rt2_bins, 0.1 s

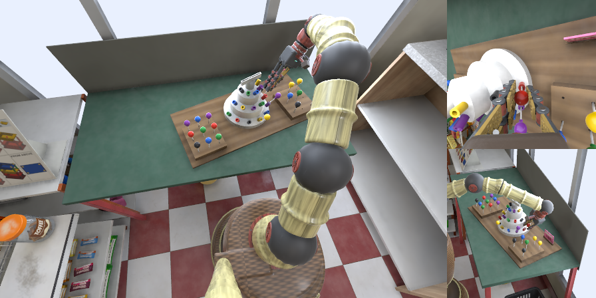R 685 -115 98, -19 50 -84, 23 -81 -53, 21. Camera 43 182 721, 46 -5 -88, -11 -99 0

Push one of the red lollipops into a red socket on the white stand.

0 128 128 128 128 128 128 189
